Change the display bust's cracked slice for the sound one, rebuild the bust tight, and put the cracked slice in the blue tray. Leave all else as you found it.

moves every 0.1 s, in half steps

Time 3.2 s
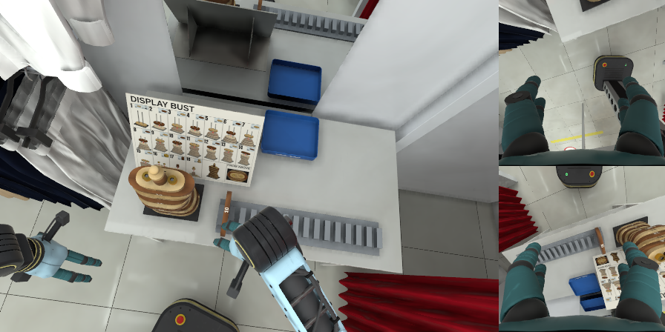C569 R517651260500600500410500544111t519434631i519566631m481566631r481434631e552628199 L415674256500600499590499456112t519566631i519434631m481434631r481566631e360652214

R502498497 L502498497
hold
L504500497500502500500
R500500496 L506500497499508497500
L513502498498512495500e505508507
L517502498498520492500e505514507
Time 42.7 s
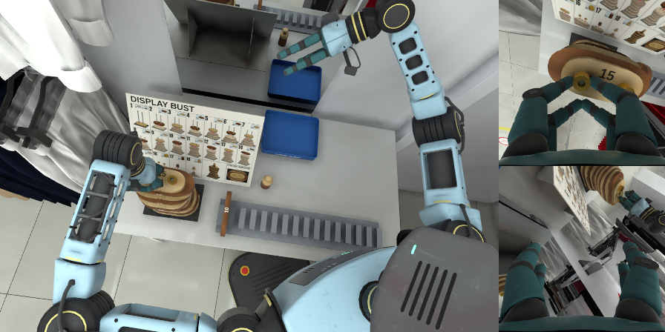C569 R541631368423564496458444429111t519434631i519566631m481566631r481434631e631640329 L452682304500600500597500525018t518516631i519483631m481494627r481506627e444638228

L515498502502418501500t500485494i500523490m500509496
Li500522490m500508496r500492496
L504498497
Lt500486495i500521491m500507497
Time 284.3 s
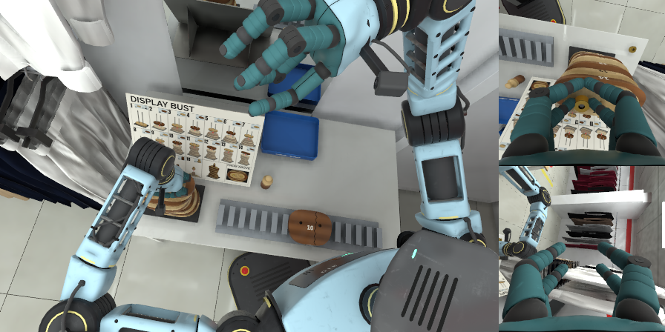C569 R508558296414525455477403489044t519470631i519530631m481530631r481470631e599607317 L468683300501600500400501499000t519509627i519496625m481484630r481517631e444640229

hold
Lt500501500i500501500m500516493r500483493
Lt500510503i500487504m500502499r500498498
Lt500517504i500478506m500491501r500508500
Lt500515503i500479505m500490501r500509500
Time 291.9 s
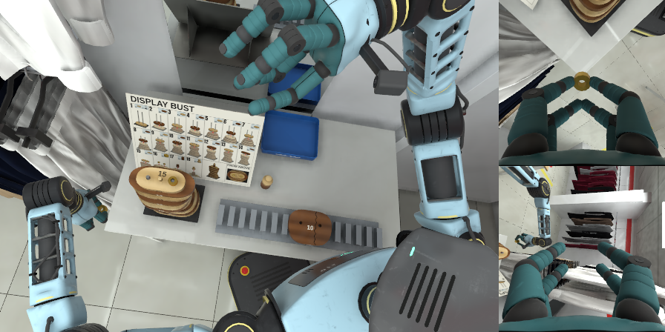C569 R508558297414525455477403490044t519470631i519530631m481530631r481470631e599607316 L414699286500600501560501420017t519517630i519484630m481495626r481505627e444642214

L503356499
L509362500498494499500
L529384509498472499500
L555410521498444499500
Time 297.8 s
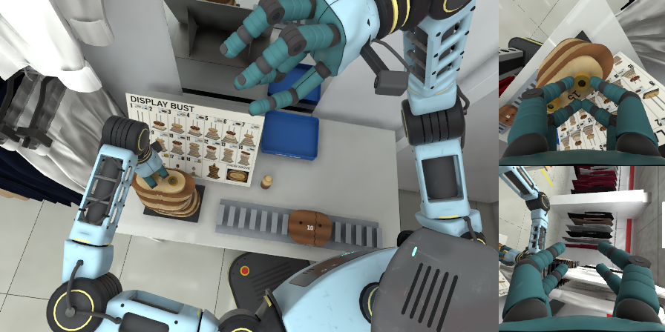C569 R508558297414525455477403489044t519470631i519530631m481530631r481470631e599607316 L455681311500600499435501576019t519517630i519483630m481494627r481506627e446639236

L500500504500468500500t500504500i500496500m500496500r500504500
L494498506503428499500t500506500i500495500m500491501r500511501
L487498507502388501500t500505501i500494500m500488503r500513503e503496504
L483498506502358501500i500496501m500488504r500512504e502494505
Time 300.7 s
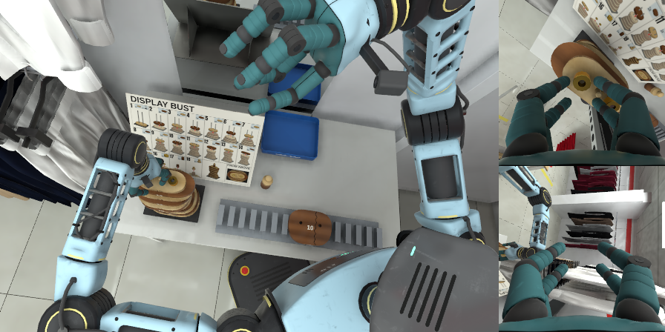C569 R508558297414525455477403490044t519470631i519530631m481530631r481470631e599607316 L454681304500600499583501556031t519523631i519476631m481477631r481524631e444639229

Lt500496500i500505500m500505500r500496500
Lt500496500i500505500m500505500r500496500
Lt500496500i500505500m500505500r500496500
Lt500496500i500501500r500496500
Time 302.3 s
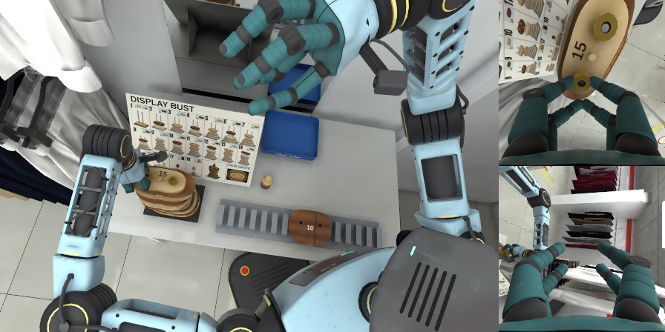C569 R508558297414525455477403490044t519470631i519530631m481530631r481470631e599607317 L447682307500600500512500401017t519516630i519483631m481495627r481506627e445639231

L506498522500650500500e505492524
L511498522500652500500t500483493i500527487m500514493r500487493e505494524
L514498519500652500500t500484493i500526488m500513493
L518498517500650500500t500485494i500525489m500512494r500489494
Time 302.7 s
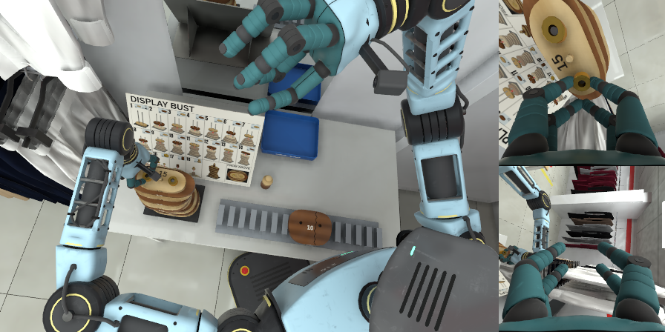C569 R508558297414525455477403490044t519470631i519530631m481530631r481470631e599607316 L448682311501600500434501425017t518516630i519483631m481495627r481506627e445639234

L523498513502650501500i500524489m500511494
L525498509502650501500t500486494
L528498504500650500500i500523490m500510495r500490495
L528498499499650502500e503498511
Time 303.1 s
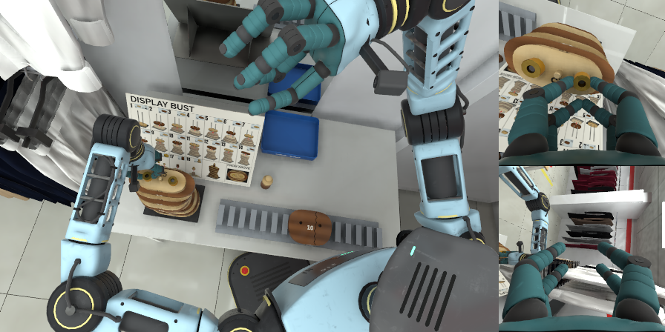C569 R508558297414525455477403489044t519470631i519530631m481530631r481470631e599607316 L452682312501600500400501498017t518517630i519483631m481495627r481506627e446639236

L528498495499650502500e502496505
L526498490500650500500i500524489m500511494e499498497
L521498487500626500500e499498497
L515498490500582500500t500484494m500512494r500489494
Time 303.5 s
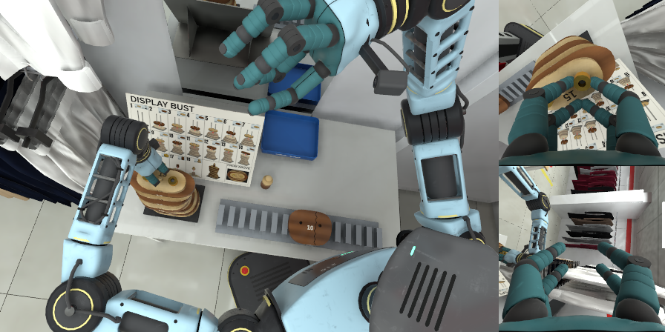C569 R508558297414525455477403490044t519470631i519530631m481530631r481470631e599607317 L455682311501600500427501569017t518517630i519483631m481495627r481506627e446639236

hold
Li500525488m500512493r500488493
hold
hold
L504498497500498500500t500488496i500519493m500509496r500492496
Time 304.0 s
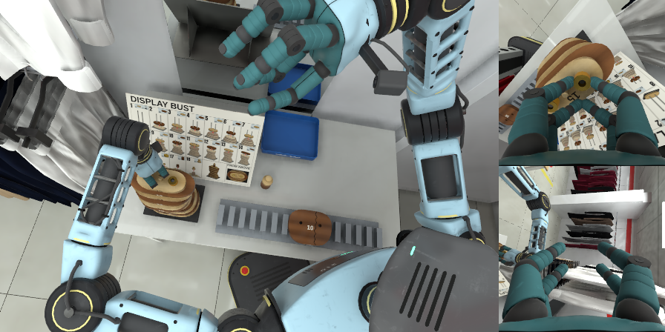C569 R508558297414525455477403490044t519470631i519530631m481530631r481470631e599607317 L455682311500600500435501576017t518517630i519483631m481495627r481506627e446639236

L503498499500496500500t500496499i500506498m500503499r500497499
L502498501500484500500t500501500i500499500m500499500r500501500
L499498502500468500500t500503500i500497500m500497500r500503500
L495498504500432500500t500505500i500495500m500495500r500505500
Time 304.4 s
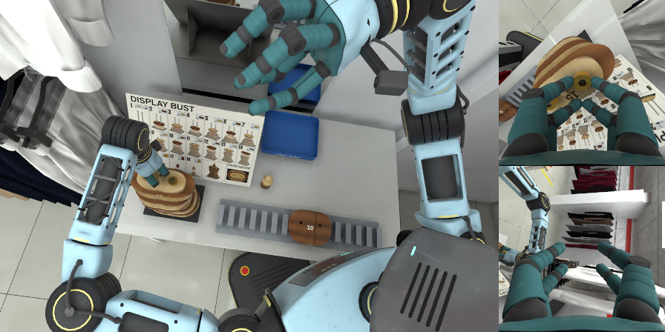C569 R508558297414525455477403490044t519470631i519530631m481530631r481470631e599607317 L455682311501600500427501569023t518520631i519481631m481493628r481509628e446639236

L487498507500396500500t500507500i500493500m500487502r500511502
L483498506500370500500t500505500i500495500m500486503r500512503
L479498504502360501500t500501500m500488503r500511503e502500505
L479498500502356501500i500499500m500492502e500498500
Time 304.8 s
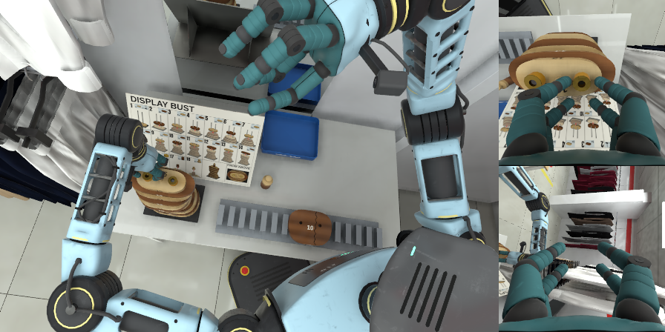C569 R508558297414526455477403489044t519470631i519530631m481530631r481470631e599607317 L452682312501600500400501506031t518525631i519478631m481480630r481521630e446639237

L481498497502354501500r500504501e499496497
L483498490500352500500e498496495
L483498486500352500500
L485498482500354500500m500499500r500501500
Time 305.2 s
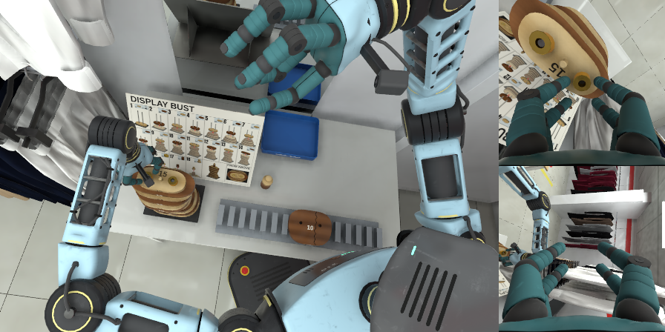C569 R508558297414525455477403490044t519470631i519530631m481530631r481470631e599607316 L449682311500600500427501432032t518524631i519476631m481477631r481523631e445639235

L489498478500354500500
L495498476500354500500
L499498477500354500500
L504498477502354501500e497498480
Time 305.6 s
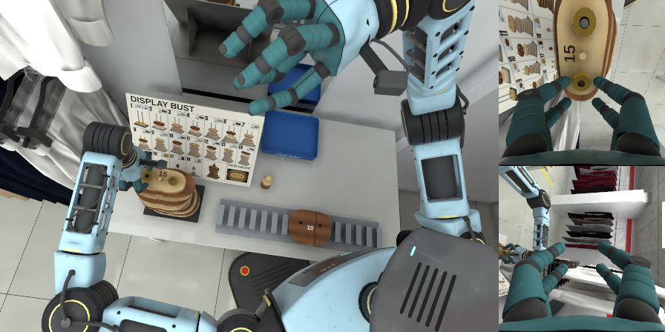C569 R508558297414525455477403489044t519470631i519530631m481530631r481470631e599607316 L447682308500600500500500400032t518524631i519476631m481476631r481524631e445639232

L506498476502354501500e497496477
L513498477502352501500e497494480
L516498479501352498500
L521498482501354498500
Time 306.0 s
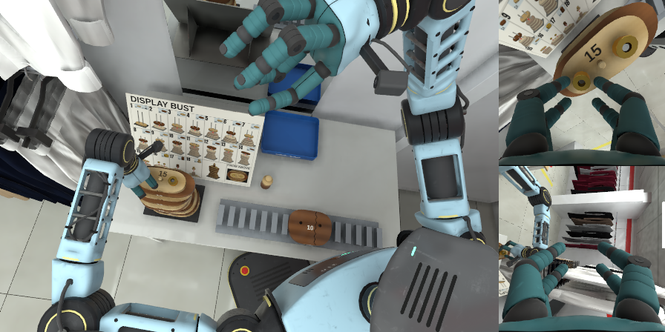C569 R508558297414525455477403489044t519470631i519530631m481530631r481470631e599607317 L449682304499600501573501431032t518524631i519476631m481476631r481524631e444639229

L522500485501354498500
L524500490500354500500
L525498496500352500500
L529498502500352500500e503498511
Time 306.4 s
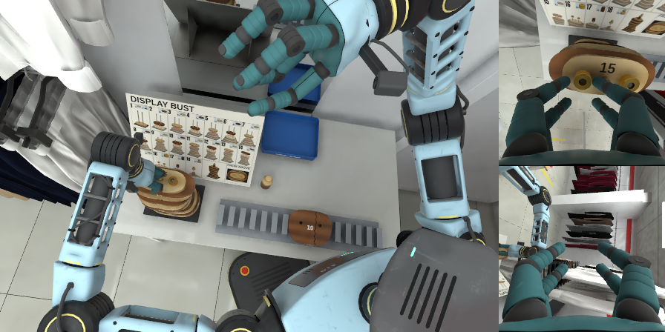C569 R508558296414526455477403489044t519470631i519530631m481530631r481470631e599607317 L452682303500600500600500506030t518522631i519476631m481476631r481524631e444639227

L527498506500360500500t501503501e502494513
L520498504500398500500
L511498501t500501500
hold
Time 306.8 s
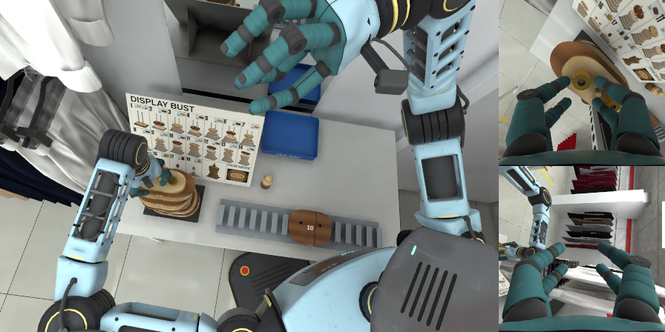C569 R508558297414525455477403490044t519470631i519530631m481530631r481470631e599607316 L455682304500600499583501556033t519525631i519476631m481476631r481524631e444639229

hold
hold
hold
Lt500495500i500505500m500505500r500495500
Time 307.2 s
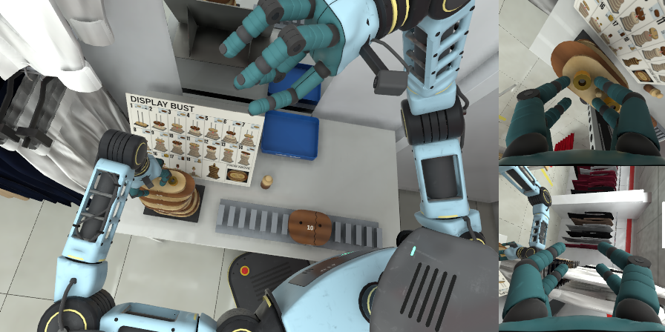C569 R508558297414525455477403490044t519470631i519530631m481530631r481470631e599607316 L454682304500600500582500557032t518525631i519476631m481476631r481524631e444639229

hold
Lt500495500i500505500m500505500
Lt500495500i500505500m500505500r500495500
Lt500497500i500502500m500502500r500498500
Lt500493497i500511496m500510496r500490496
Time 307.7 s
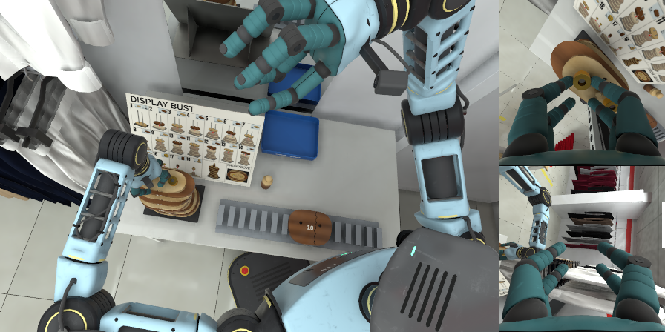C569 R508558297414525455477403490044t519470631i519530631m481530631r481470631e599607316 L455682304500600500582500557021t518519631i519481631m481483631r481517631e444639229

Lt500487494i500521491m500519491r500481491
Lt500482492i500528486m500526487r500475487
L499496497500524500500m500519490r500481490
L492496493500568500500t500482493i500528487r500485493
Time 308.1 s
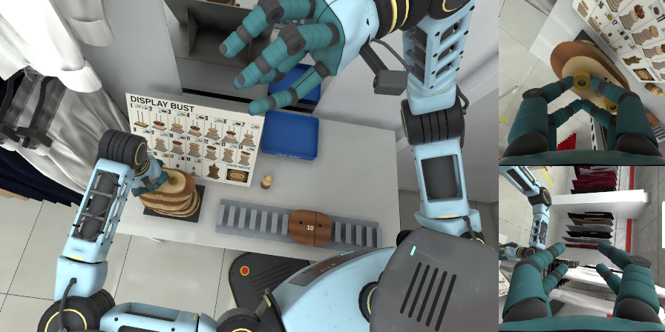C569 R508558297414525455477403490044t519470631i519530631m481530631r481470631e599607316 L454682304500600499585500552018t518517630i519483630m481495626r481506626e444639229

L486496492500610500500m500514493
L481496494502636501500
L478496499502648501500
L477496503500650500500e502498501
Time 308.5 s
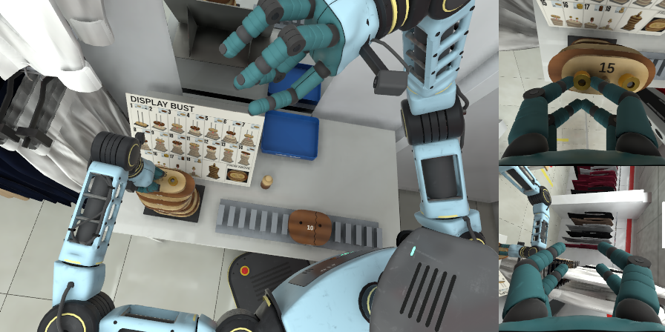C569 R508558297414525455477403489044t519470631i519530631m481530631r481470631e599607316 L451682303500600500598500482017t518517630i519484631m481494627r481505627e444639227

L479496509500652500500e501496510
L483496514499650502500e502496513
L487496516502652501500e502498517
L492496518502652501500e503498523
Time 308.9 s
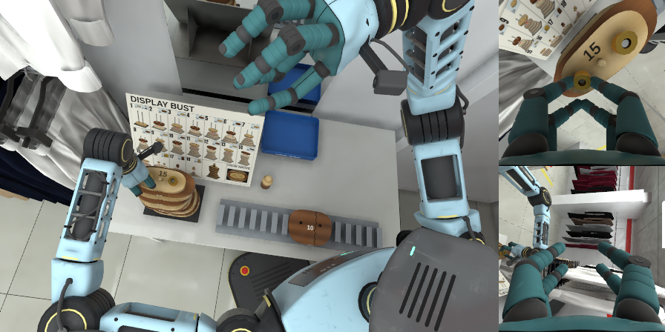C569 R508558297414525455477403490044t519470631i519530631m481530631r481470631e599607316 L447682305500600500552500415017t518517630i519484631m481494627r481505627e444639229

L497496521500652500500
L502496522499650502500
L506496522499650502500
L512498520500650500500
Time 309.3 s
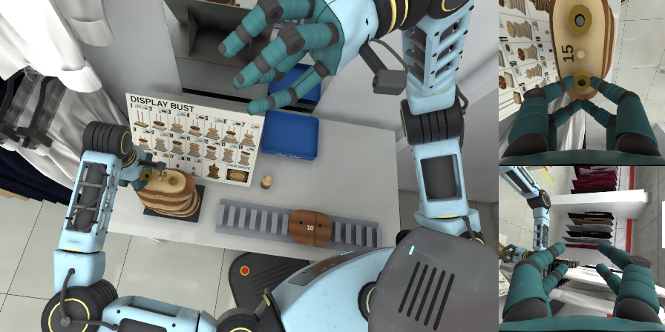C569 R508558297414525455477403490044t519470631i519530631m481530631r481470631e599607316 L447682309500600500472500404017t518517630i519483631m481494627r481505627e445639232

L517498519500652500500e506498526
L521496516500652500500e505494519
L524496511500652500500
L526496507500650500500
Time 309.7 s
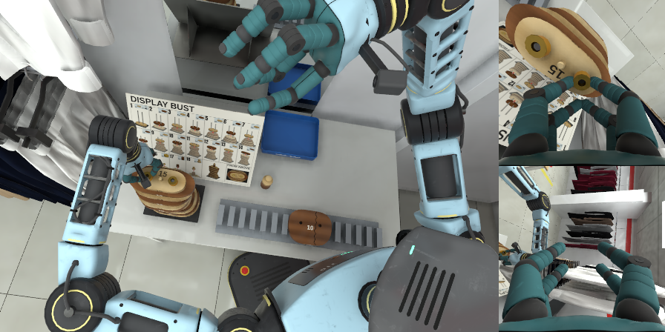C569 R508558297414525455477403490044t519470631i519530631m481530631r481470631e599607316 L450682312501600500410501457017t518517630i519483631m481494627r481505627e446639235

L527496501500650500500
L527498497499650502500
L527498492499652502500
L526498487499652502500e501498503
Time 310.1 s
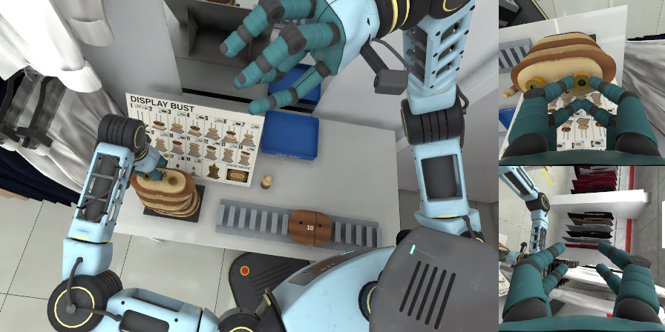C569 R508558297414525455477403490044t519470631i519530631m481530631r481470631e599607316 L454682312500600500408500539017t518517630i519483631m481494627r481505627e446639237

L519496486500626500500
L513496489500580500500
L507496492500538500500
hold
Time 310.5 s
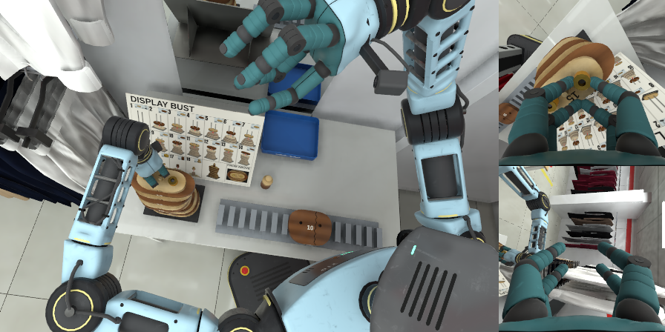C569 R508558297414525455477403490044t519470631i519530631m481530631r481470631e599607317 L455682311501600500434500575017t518517630i519483631m481494627r481505627e446639236

hold
hold
L503496499t500487495i500521490m500511494r500490494
L503496499500496500500t500496498i500507497m500504498r500496498
L502496501500484500500t500501500i500499500m500499500r500501500
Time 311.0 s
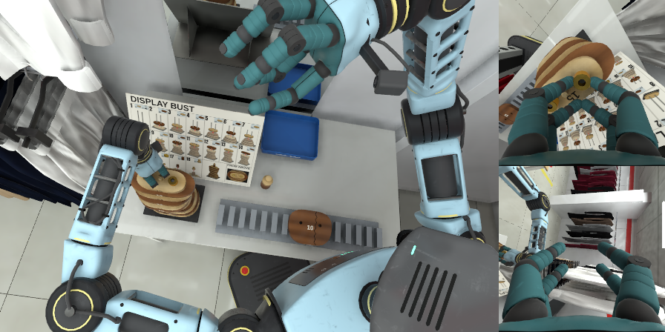C569 R508558297414525455477403490044t519470631i519530631m481530631r481470631e599607317 L455682311501600500434501575019t518518630i519482631m481494627r481506627e446639236

L499498502500468500500t500503500i500497500m500497500r500503500
L494498506500428500500t500505500i500495500m500495500r500505500
L488498509500388500500t500507500i500494499m500488502r500512502
L482498508500358500500t500504500i500495499m500487503r500513503e503496506
